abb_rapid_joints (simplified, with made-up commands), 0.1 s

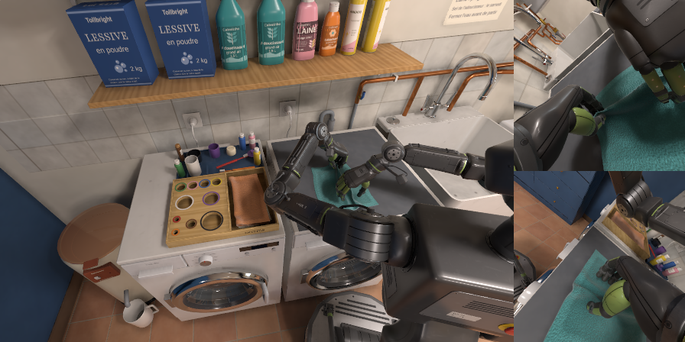R joints 82 -2 -90 79 104 -58 -39, 365 191 40, 0 1 -100, -40 92 0, 52, tips 15 13 125, 21 81 125, 4 81 125, -13 80 122, -28 82 109. L joints 47 47 -31 90 85 -84 -42, 508 256 47, 0 0 -100, -39 92 0, 0, tips 17 -46 121, 20 -61 126, 4 -58 124, -12 -54 122, -28 -57 110. Torso joints 381. Base. Camera -276 375 788, 67 20 -72, 24 -97 -5
T_ROB_R: MoveAbsJ [81.7,-2.0,-89.6,79.0,103.8,-58.1,-39.0], v10, fine, tool0;
T_ROB_R: g_MoveTo 52.4;
T_ROB_R: Set_thumb [15.0,13.3,124.7];
T_ROB_R: Set_index [21.3,80.7,125.2];
T_ROB_R: Set_middle [3.8,80.6,125.5];
T_ROB_R: Set_ring [-12.7,80.2,121.8];
T_ROB_R: Set_little [-27.8,82.2,109.2];
T_ROB_L: MoveAbsJ [46.6,46.6,-30.9,89.6,84.7,-84.0,-41.7], v10, fine, tool0;
T_ROB_L: g_MoveTo 0.0;
T_ROB_L: Set_thumb [17.0,-46.0,121.2];
T_ROB_L: Set_index [20.2,-60.8,125.7];
T_ROB_L: Set_middle [4.3,-57.8,123.8];
T_ROB_L: Set_ring [-12.4,-54.0,121.8];
T_ROB_L: Set_little [-28.1,-56.6,109.5];
Set_torso [381.0];
Set_base [0.0,0.0,0.0];

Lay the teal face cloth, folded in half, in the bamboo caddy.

T_ROB_R: MoveAbsJ [81.4,-2.4,-89.7,78.6,103.7,-58.1,-39.2], v30, fine, tool0;
T_ROB_R: g_MoveTo 43.8;
T_ROB_R: Set_thumb [15.0,20.1,124.2];
T_ROB_R: Set_index [21.3,76.0,125.2];
T_ROB_R: Set_middle [3.8,77.0,125.4];
T_ROB_R: Set_ring [-12.7,76.9,121.7];
T_ROB_R: Set_little [-27.8,79.0,109.2];
T_ROB_L: Set_thumb [19.5,-70.1,107.7];
T_ROB_L: Set_index [19.8,-40.2,117.3];
T_ROB_L: Set_middle [4.6,-51.8,121.1];
T_ROB_L: Set_ring [-12.4,-53.9,121.8];
T_ROB_L: Set_little [-28.0,-56.5,109.5];
